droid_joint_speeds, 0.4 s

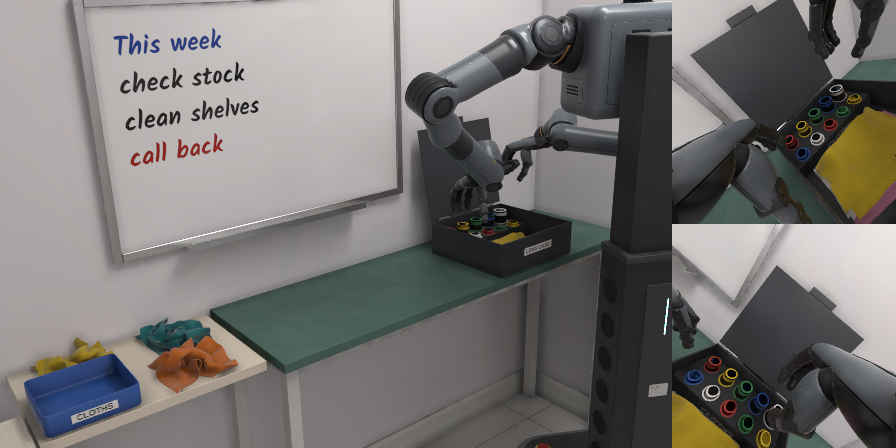R joints 10 13 -60 105 -13 -55 38, 453 113 244, 19 13 -97, 81 54 24, 35, tips 17 21 123, 26 73 125, 6 73 124, -15 73 121. L joints -26 73 -44 125 -29 -44 106, 328 277 174, 8 -8 -99, -98 -21 -6, 96, tips 17 11 122, 29 -102 124, 6 -106 125, -18 -103 121. Torso joints 860. Base. Camera -1426 887 740, 95 -12 -30, -14 -99 -5

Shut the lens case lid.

[0.35, -0.01, -0.15, 0.01, -0.19, -0.08, 0.45, 0.63, 0.000, 0.000, 0.000, 0.000, 0.000, 0.000, 0.000, 0.000, 0.000, 0.000, 0.000, 0.000, -0.59, 0.21, 0.53, -0.16, -0.58, 0.68, 0.60, 0.00, 0.000, 0.000, 0.000, 0.000, 0.000, 0.000, 0.000, 0.000, 0.000, -0.002, -0.007, 0.000, -0.002, 0.000, 0.000, 0.000]
